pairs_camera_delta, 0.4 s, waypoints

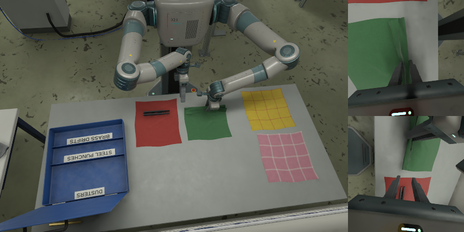R 49 -107 1250, 2 78 62, 11 62 -78, 41. L 209 -52 1315, -4 32 95, -10 -94 31, 23. Base. Camera 2045, 4 -45 -89

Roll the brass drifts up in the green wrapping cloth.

R: position x=+0 y=+0 z=+0 | L: position x=+0 y=+1 z=-7 rotation rx=+16.0 ry=-1.8 rz=+1.5 grip=-10 | base forward=+0 left=+0 turn_left=+0.0
